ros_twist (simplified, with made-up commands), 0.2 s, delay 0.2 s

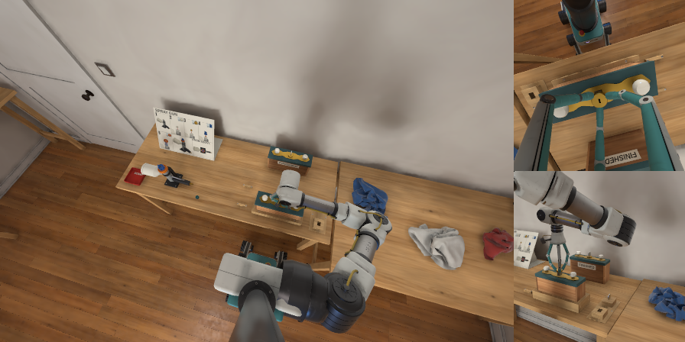R 400 -21 185, 1 3 -100, 72 70 3, 26, tips 0 -19 198, 16 10 199, -17 11 199. Base. Camera 36 10 1245, 43 12 -89, 27 -96 0

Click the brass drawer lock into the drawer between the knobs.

twist: {linear: {x: -0.001, y: 0.001, z: -0.024}, angular: {x: 0.00, y: 0.00, z: 0.00}}
gripper: {position: 0.026}
thumb: {thumb_x: 0.000, thumb_y: 0.000, thumb_z: 0.000}
index: {index_x: 0.000, index_y: 0.000, index_z: 0.000}
middle: {middle_x: 0.000, middle_y: 0.000, middle_z: 0.000}
cmd_vel: {linear: {x: 0.000, y: 0.000}, angular: {z: 0.00}}
